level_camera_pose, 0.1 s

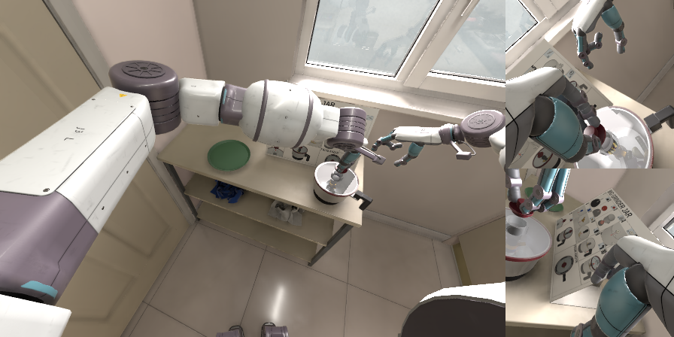R 528 545 510, -12 99 12, -73 -17 66, 50, tips 21 10 153, 21 106 154, 9 55 93. L 323 516 433, 1 100 1, -69 2 -72, 12, tips 22 -41 154, 34 -73 155, 9 -75 154. Base. Camera 1525, 0 78 63, 100 0 0
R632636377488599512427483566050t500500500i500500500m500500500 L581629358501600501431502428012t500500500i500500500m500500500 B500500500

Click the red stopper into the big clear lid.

R632636378488599512427483566051 L581632358502600502431503428000t501490497i499504499m500505498
